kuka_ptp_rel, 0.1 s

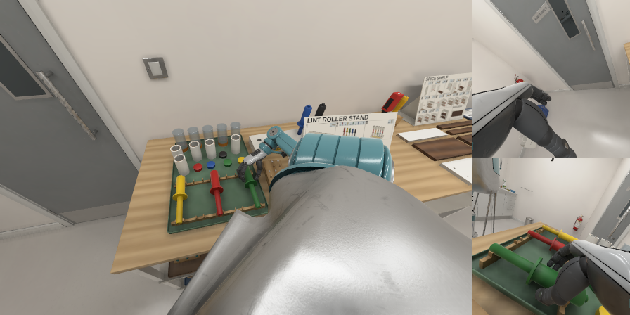R joints -13 41 32 73 95 -95 -75, 253 -466 41, -13 40 -91, 70 68 20, 48, tips 15 15 124, 21 78 126, 4 78 126. L joints 104 56 -50 98 78 -109 35, 458 334 529, 0 0 -100, -100 0 0, 96, tips 15 12 123, 21 -106 124, 4 -106 125. Torso joints 419. Base. Head -58 46. Camera 78 -69 618, 37 -59 -72, -85 -53 0

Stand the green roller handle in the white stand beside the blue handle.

R: GRIP(29.7)
R: SET_thumb({thumb_x 0.0, thumb_y 4.7, thumb_z 0.0})
R: SET_index({index_x 0.0, index_y -5.2, index_z 0.0})
R: SET_middle({middle_x 0.0, middle_y -4.9, middle_z 0.0})
